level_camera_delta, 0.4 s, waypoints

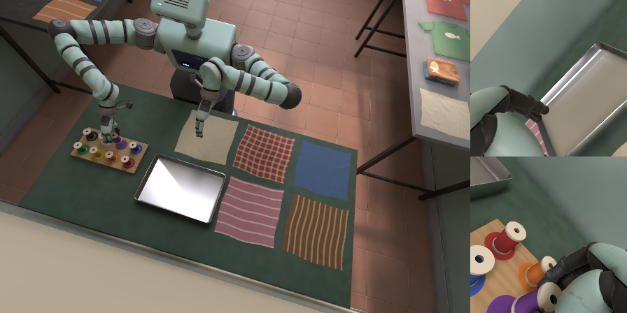R -445 885 483, 1 100 -1, -27 -1 -96, 25, tips 12 20 105, 17 57 105, 4 58 106. L -64 740 473, 0 100 0, 26 0 97, 81, tips 13 10 103, 18 -89 104, 3 -89 105. Base. Camera 1754, 7 91 42, 100 -8 0

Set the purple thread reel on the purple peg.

R500510498500500500485t501511498i500493498m500495499 L500500500 B500500500
